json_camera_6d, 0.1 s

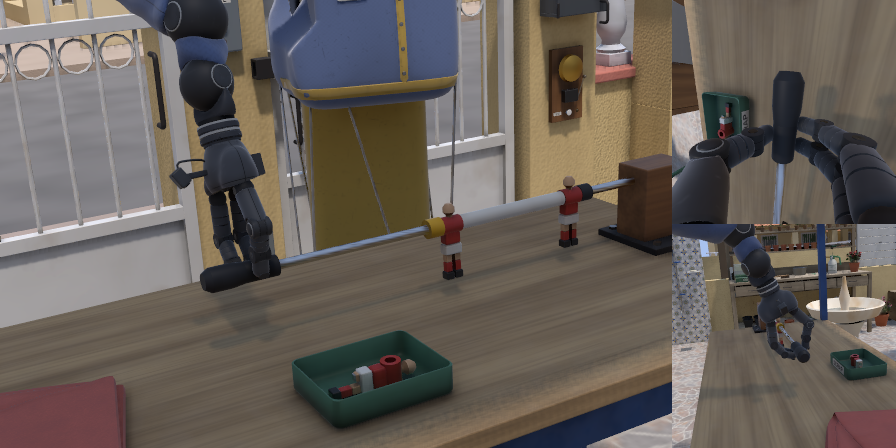R -114 58 1308, 25 97 -2, -41 12 90, 24, tips 0 -23 176, 15 24 177, -15 23 178. Camera 1378, -7 -95 -31
{"arm": {"position": [-0.114, 0.058, 1.308], "rotation": [-0.877, 0.224, -0.425, -0.408, 0.122, 0.905], "gripper": 0.024, "thumb": [0.000, -0.023, 0.176], "index": [0.015, 0.024, 0.177], "middle": [-0.015, 0.023, 0.178]}}

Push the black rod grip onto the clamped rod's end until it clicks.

{"arm": {"position": [-0.109, 0.057, 1.310], "rotation": [-0.876, 0.224, -0.426, -0.409, 0.122, 0.905], "gripper": 0.010, "thumb": [0.000, -0.001, 0.167], "index": [0.015, 0.006, 0.171], "middle": [-0.015, 0.004, 0.171]}}
